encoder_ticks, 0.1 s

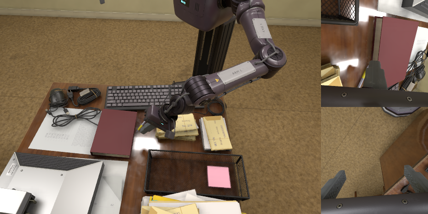R joints -16 140 28 104 -79 47 129, 442 -319 310, 0 0 -100, 0 100 0, 110. L joints 61 56 -62 77 -55 4 -32, 647 278 67, 46 -45 -77, 54 -54 64, 0. Torso joints 631. Camera 932 691 790, -43 -48 -76, -75 66 1
1868,3644,2366,3230,1151,2580,3512,110,2745,2688,1348,2926,1418,2096,1689,0,631

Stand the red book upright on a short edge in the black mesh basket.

1867,3644,2366,3229,1151,2580,3512,110,2741,2683,1345,2920,1426,2094,1686,0,631
